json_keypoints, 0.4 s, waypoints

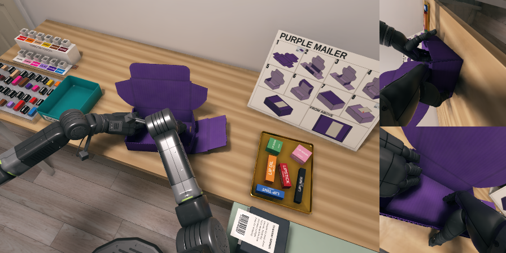R 515 -50 27, -18 -1 -98, 98 8 -18, 96, tips 15 -13 123, 21 104 125, 4 104 125, -13 106 121, -28 103 103. L 538 101 33, 71 10 -70, -14 99 0, 11, tips 18 -35 123, 22 -63 125, 5 -60 124, -12 -58 121, -27 -59 109. Base. Camera 132 -252 754, 54 18 -83, 34 -94 2
{"right": {"points": [536.8, -47.9, 145.0, 458.2, -54.2, 37.6, 571.9, -45.0, 16.4], "thumb": [15.2, -12.7, 122.5], "index": [21.1, 104.1, 124.8], "middle": [3.5, 103.9, 124.6], "ring": [-12.9, 106.4, 121.3], "little": [-27.5, 103.3, 102.8]}, "left": {"points": [453.2, 89.2, 116.8, 536.0, 116.5, 32.8, 540.3, 85.5, 32.7], "thumb": [17.8, -35.0, 123.0], "index": [21.8, -62.6, 125.4], "middle": [5.0, -60.0, 124.4], "ring": [-12.0, -58.1, 121.1], "little": [-27.3, -58.8, 109.3]}, "base": [0.0, 0.0, 0.000]}

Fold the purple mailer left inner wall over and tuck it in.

{"right": {"points": [546.0, -48.0, 136.4, 457.4, -54.9, 37.0, 568.5, -45.8, 5.0], "thumb": [15.3, -12.1, 122.7], "index": [21.2, 105.7, 123.9], "middle": [4.5, 108.9, 125.6], "ring": [-12.8, 106.2, 122.1], "little": [-28.4, 103.4, 102.4]}, "left": {"points": [448.3, 85.1, 106.6, 542.6, 118.3, 38.0, 548.4, 84.9, 38.1], "thumb": [16.6, -34.2, 122.1], "index": [21.9, -63.7, 124.8], "middle": [5.0, -62.1, 124.6], "ring": [-12.0, -60.9, 121.0], "little": [-27.3, -61.7, 109.3]}, "base": [-0.1, -0.2, -0.001]}
